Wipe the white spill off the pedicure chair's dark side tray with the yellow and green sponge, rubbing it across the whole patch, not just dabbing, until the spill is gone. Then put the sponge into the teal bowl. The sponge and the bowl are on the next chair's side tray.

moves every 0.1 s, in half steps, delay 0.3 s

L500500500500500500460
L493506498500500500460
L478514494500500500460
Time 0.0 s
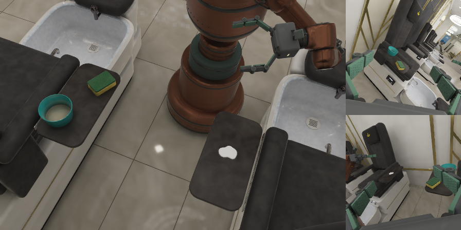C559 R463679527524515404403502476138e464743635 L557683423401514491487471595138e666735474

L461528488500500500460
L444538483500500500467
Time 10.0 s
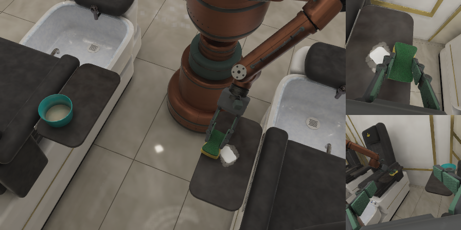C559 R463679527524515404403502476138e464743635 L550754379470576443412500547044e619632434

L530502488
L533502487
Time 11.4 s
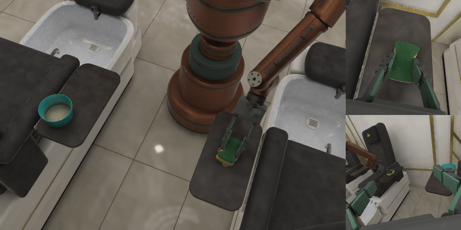C559 R463679527524515404403503476138e464743635 L565755372470576443412500547044e622630436

L468506554
L446506528
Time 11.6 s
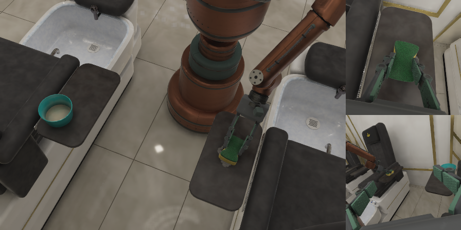C559 R463679527524515404403503476138e464743635 L567755375470576443412500547044e623630438

L437506497
L441506461
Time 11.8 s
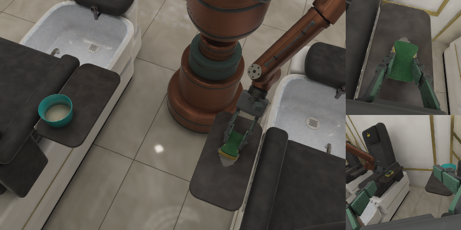C559 R463679527524515404403502476138e464743635 L567755380470576442412501547044e625629439

L453506435
L461504417
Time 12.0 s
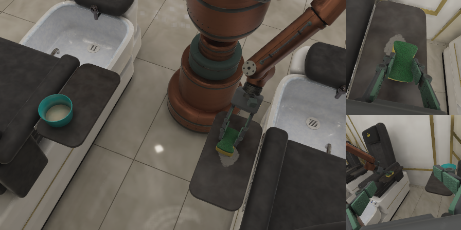C559 R463679527524515404403502476138e464743635 L562756382471576442411501546044e625630438

L471504410
L490504414
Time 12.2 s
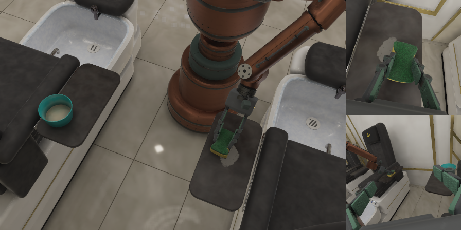C559 R463679528524515404403502476138e464743635 L557756379471576442411501546044e623632435

L517504422
L545504441
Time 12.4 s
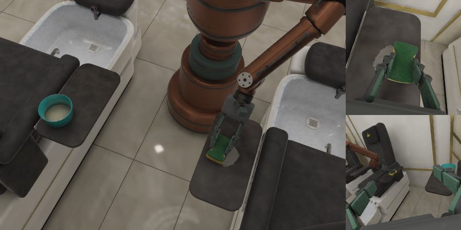C559 R463679528524515404403502476138e464743635 L554756372471577443412501547044e621635433

L568502460
L578502491
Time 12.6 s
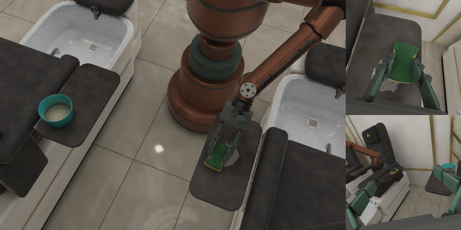C559 R463679528524515404403502476138e464743635 L553756365470577443412501547044e620637430

L577504521
L564504554
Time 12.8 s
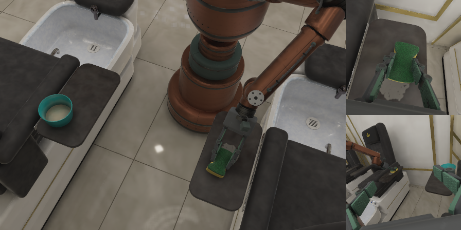C559 R463679527524515404403502476138e464743635 L556756360470576443412500547044e619637430

R501498502 L551506574
L539504588
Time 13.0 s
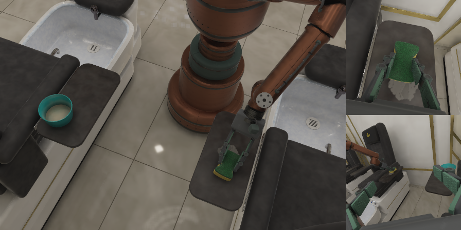C559 R463679527524515404403503476138e464743635 L563756359470576443412500547044e619635432

L531506589
L515506582
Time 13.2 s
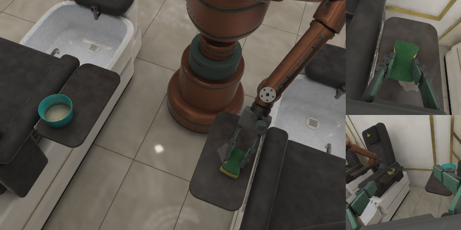C559 R463679527524515404403502476138e464743635 L569756363470576443412500547044e623633434

L503506568
L496506545
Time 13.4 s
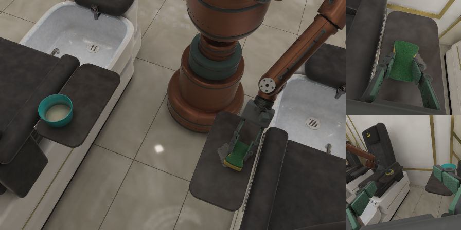C559 R463679527524515404403503476138e464743635 L572756370470576442412501547044e628632438

hold
hold
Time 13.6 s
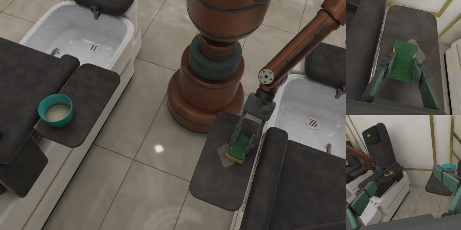C559 R463679528524515404403502476138e464743635 L573756377470576442412501547044e631631441

hold
L489488500
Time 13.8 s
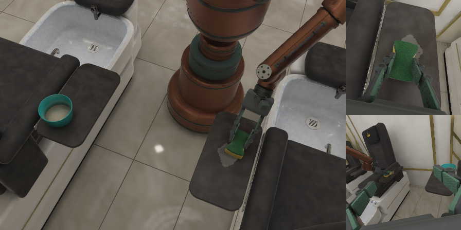C559 R463679528524515404403502476138e464742635 L573756380470576442412501547044e633631442

L478474500
R500500500 L460458497
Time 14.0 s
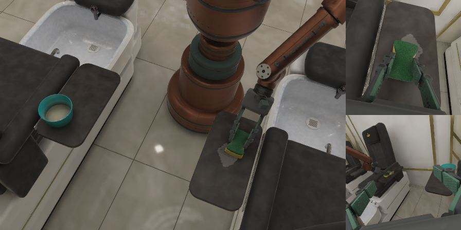C559 R463679528524515404403502476138e464742635 L573756381470576442412501547044e633631442

L445446492500504500500
L425438485500510500500
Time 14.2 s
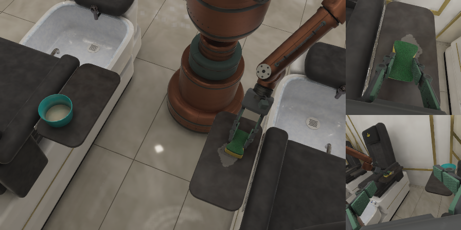C559 R463679527524515404403502476138e464743635 L572755381470576442412501547044e633631442

L408436480501516502500
L394440477501520502500e425462495
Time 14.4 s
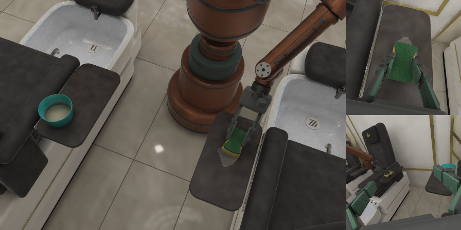C559 R463679527524515404403502476138e464743635 L568751380470576443412501547044e631629443

L383450477501522502500e425472489
L378458475501524502500e449500475
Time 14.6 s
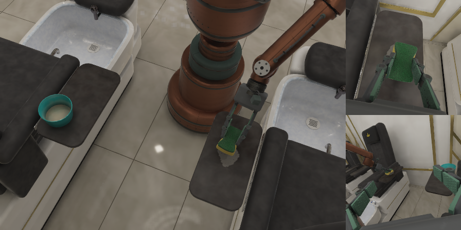C559 R463679527524515404403502476138e464742635 L562746379469576443413501549044e628626444

L376464474501526502500e489536461
L375470472499528503500e515566447
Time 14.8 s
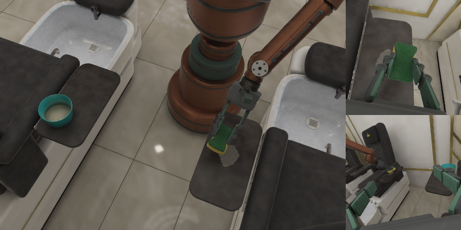C559 R463679527524515404403502476138e464742635 L552741377465577446416501554044e622623444

L376476474499528503500
L373482477499530503500
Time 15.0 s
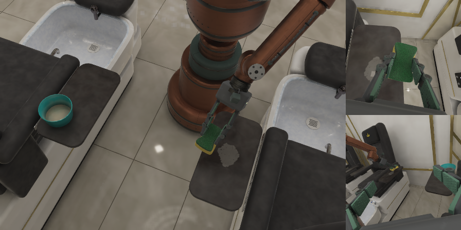C559 R462679528524515404403503476138e464742635 L542737375462577449420501560044e616621442

L372484482501530502500
L372486486501532502500
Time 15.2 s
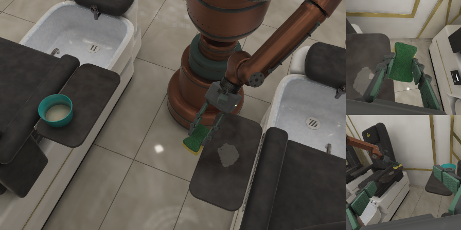C559 R463679527524515404403502476138e464743635 L531735372458577452425501566044e616626438

L372488491501530502500
L370488498499532503500
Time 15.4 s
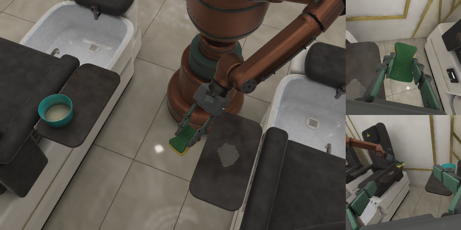C559 R463679527524515404403503476138e464743635 L519733370454577456431500573044e618634432

L370490504499530503500
L372490514499532503500
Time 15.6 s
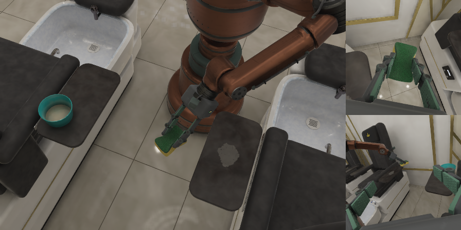C559 R463679527524515404403502476138e464743635 L508732369450577461439500579044e617645425

L373492520499530503500
L372492529498530501500
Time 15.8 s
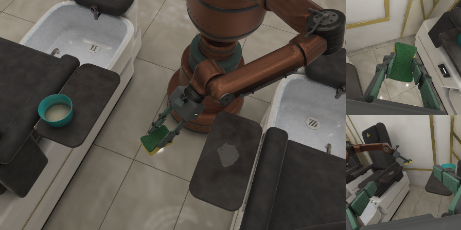C559 R463679527524515404403502476138e464743635 L497731369446577466447499584044e615659418

L374494535498530501500
L377494542498530501500
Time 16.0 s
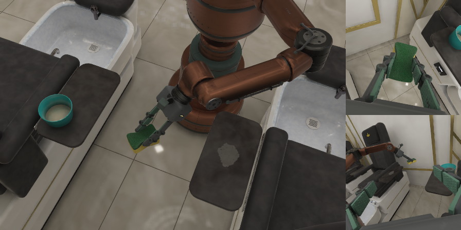C559 R463679527524515404403502476138e464742635 L486731370443577472455499589044e609673413

L381496547499530503500
L383496553499528503500
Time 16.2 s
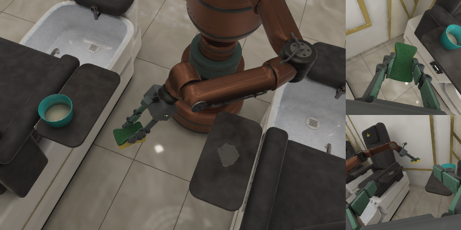C559 R463679527524515404403502476138e464742635 L475730372440577477463499593044e601682411

L384498559501526502500
L385500563501526502500
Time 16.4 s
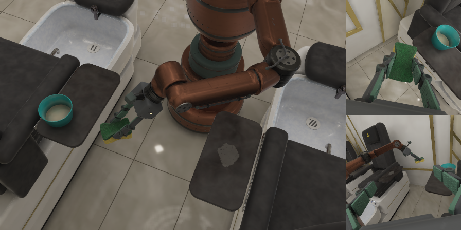C559 R463679527524515404403502476138e464742635 L464730376438577483472499596044e590688409

L385502563500524500500
L387504562498522501500
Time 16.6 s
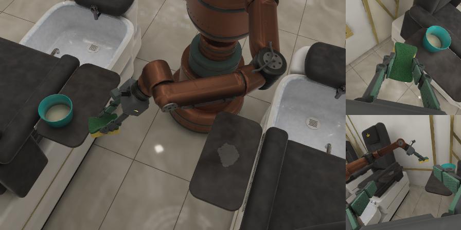C559 R463679527524515404403502476138e464742635 L453729381437577488481499598044e581692410

L387506562498520501500
L389512561499518503500
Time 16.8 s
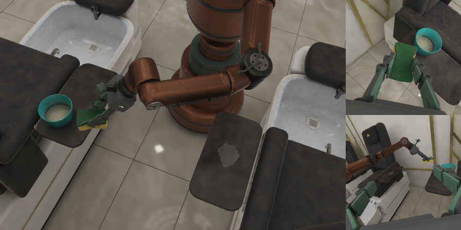C559 R463679527524515404403502476138e464742635 L443730386436576494489498599044e571695411

L394516559499514503500
L404522551
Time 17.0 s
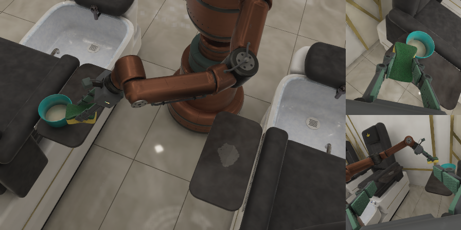C559 R463679527524515404403502476138e464743635 L433730391436577498496499600044e561696413

L418522543
L438522533500500500500
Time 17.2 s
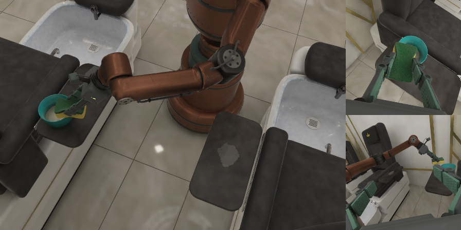C559 R463679527524515404403502476138e464743635 L423731397436576502501499600044e551697417

L454520525
L475514514
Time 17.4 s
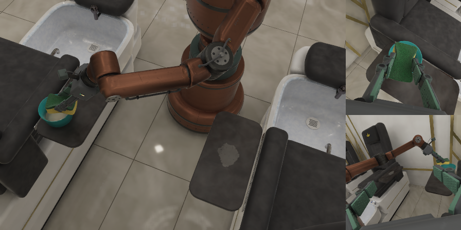C559 R463679527524515404403503476138e464743635 L415733401435576503504499600044e542698421

hold
hold
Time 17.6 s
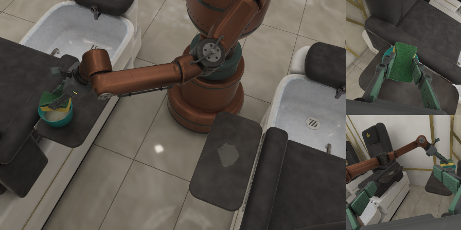C559 R463679527524515404403502476138e464743635 L409735404436576504504499600044e536698424

hold
hold
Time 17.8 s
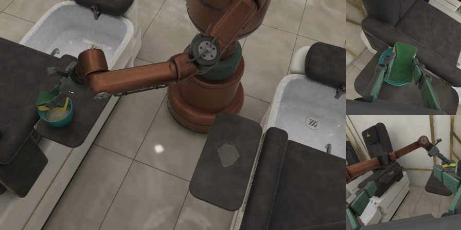C559 R463679527524515404403503476138e464743635 L407737406436576504504499600044e533698426

L500512496
L500526494498500501500
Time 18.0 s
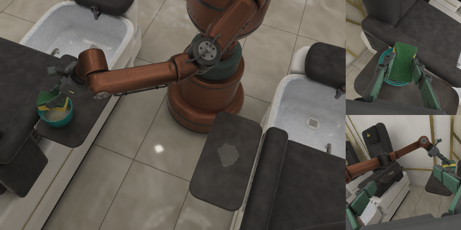C559 R463679527524515404403502476138e464743635 L407736406436576503504499600044e533698426

L502542493
L501548497
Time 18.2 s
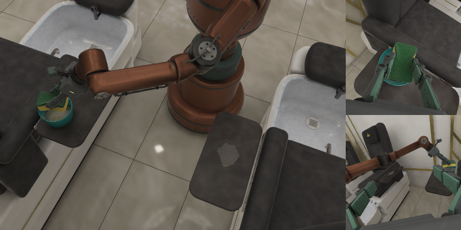C559 R463679527524515404403503476138e464743635 L407737406435576503504499600044e533698426

L500548500498500501500
L501544502
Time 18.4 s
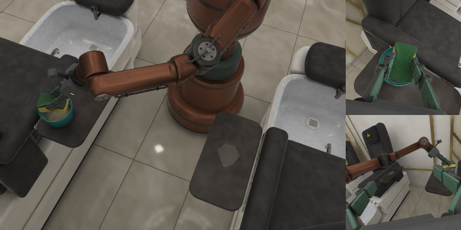C559 R463679527524515404403502476138e464743635 L407739405435576503504499600044e533699426

L500538500
L500528500
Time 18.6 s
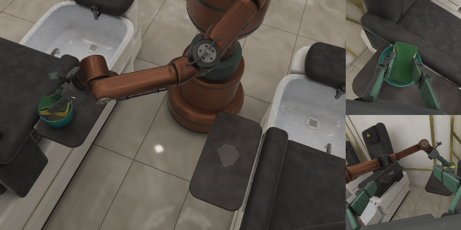C559 R463679527524515404403503476138e464743635 L407743405435576503504499600044e533701426

L500516500
hold
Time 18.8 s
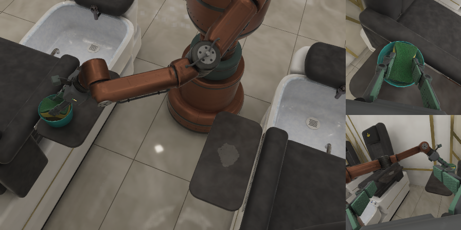C559 R463679527524515404403503476138e464743635 L407747405435576502504500600044e533703427

hold
hold
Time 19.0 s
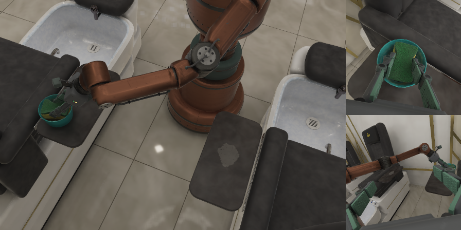C559 R463679527524515404403502476138e464743635 L407750404435576502504500600044e533704427

L501502502500500500532
hold
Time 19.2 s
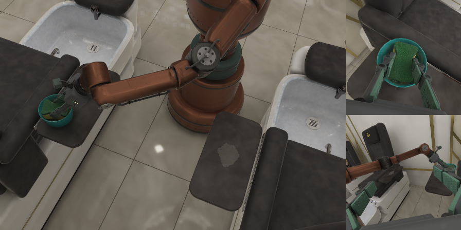C559 R463679527524515404403502476138e464743635 L407750404435576502504500600044e533705427

L500500500
hold
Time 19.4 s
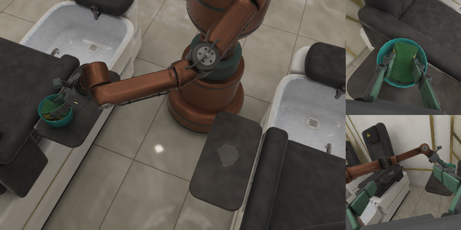C559 R463679527524515404403502476138e464743635 L407750404435576502504500600044e533705427

hold
hold
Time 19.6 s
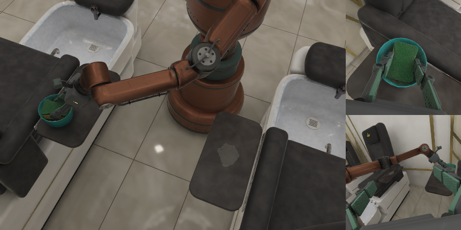C559 R463679527524515404403502476138e464743635 L407750405435576502504500600056e534705427

hold
hold
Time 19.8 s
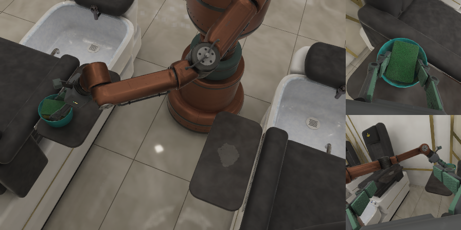C559 R463679527524515404403503476138e464743635 L407750404435576502504500600070e533705427

L500492500
L500480500
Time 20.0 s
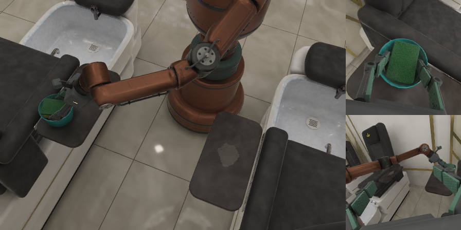C559 R463679527524515404403503476138e464743635 L407750405435576502504500600075e533705427

L500458500500500500507
L501440502
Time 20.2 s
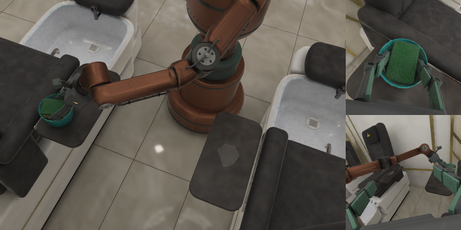C559 R463679527524515404403503476138e464743635 L407750405435576502504500600075e533705427

L506420500500500500522
L517406500
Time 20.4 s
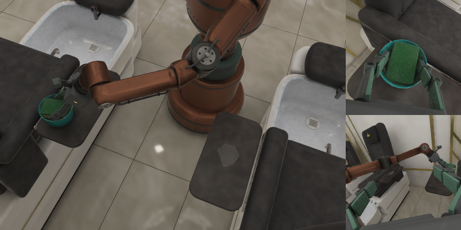C559 R463679527524515404403503476138e464743635 L407749405435576502504500600076e533704427

L534404499
L547412499
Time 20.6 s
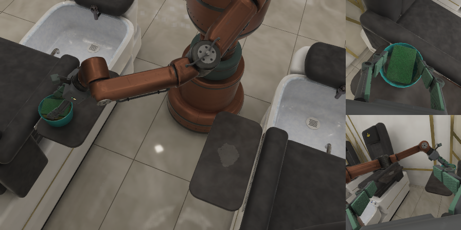C559 R463679527524515404403502476138e464743635 L407743405435576502504500600083e533702427

L553430498
L547448499
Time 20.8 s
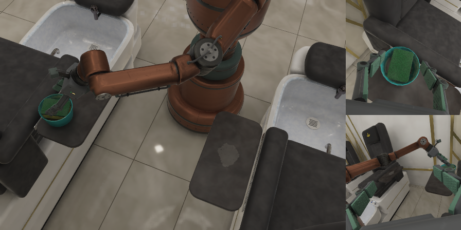C559 R463679527524515404403503476138e464743635 L408735405435576502504500600097e534698425

L534466499
L518482502
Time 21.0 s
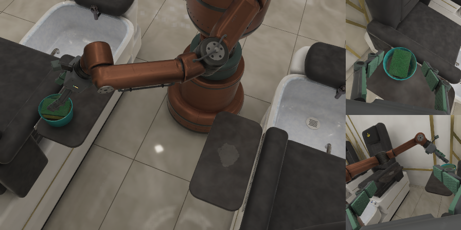C559 R463679527524515404403502476138e464743635 L413727404435576502504501600100e538695422

hold
hold
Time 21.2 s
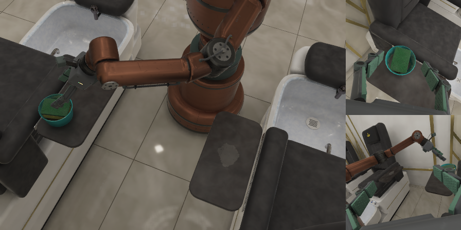C559 R463679527524515404403502476138e464743635 L417723404435576502504500600100e542693420

hold
hold
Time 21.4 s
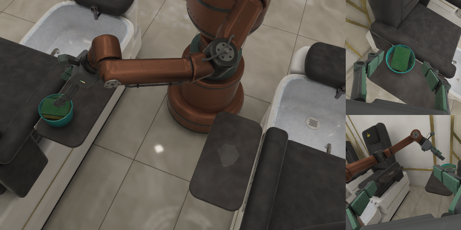C559 R463679527524515404403503476138e464743635 L418721404435576502504500600100e544692419

hold
hold
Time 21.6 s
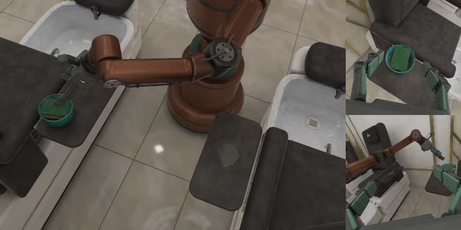C559 R463679527524515404403503476138e464743635 L418722404435576502504500600100e544692419

hold
hold
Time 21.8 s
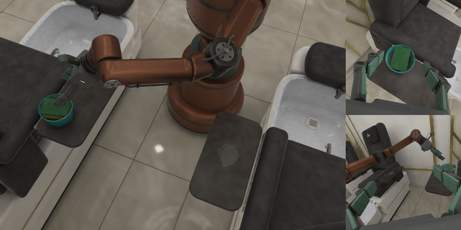C559 R463679527524515404403503476138e464743635 L418722404435576502504500600100e544692419

hold
hold
